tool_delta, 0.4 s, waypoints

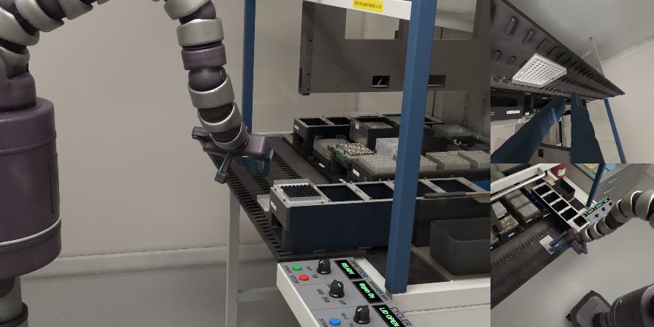R 42 508 1654, 30 59 75, -93 1 36, 16. Camera 602, 1 29 96, 100 -3 0

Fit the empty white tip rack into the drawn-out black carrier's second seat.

R545496549503499500500
